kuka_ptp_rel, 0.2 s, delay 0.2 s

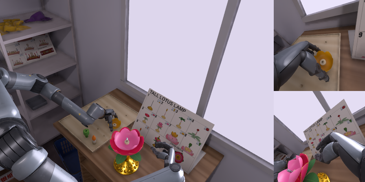R joints 20 36 11 65 108 -76 -2, 604 -316 186, -10 96 -24, 99 10 0, 12, tips 17 32 123, 25 61 124, 6 61 124, -13 40 67. L joints 47 31 -80 84 15 -73 132, 617 63 34, 20 -23 -95, -71 -70 3, 63, tips 17 8 123, 28 -100 125, 6 -44 75, -13 -40 66. Torso joints 760. Base. Camera 66 -761 1034, 53 60 -60, 77 -64 5

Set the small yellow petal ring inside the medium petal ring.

R: PTP_REL {A1 -0.03, A2 0.00, A3 0.00, A4 0.05, A5 0.00, A6 0.01, A7 0.02}
L: GRIP(54.4)
L: SET_thumb({thumb_x 0.2, thumb_y -1.7, thumb_z 0.3})
L: SET_index({index_x 0.8, index_y 1.8, index_z -0.7})
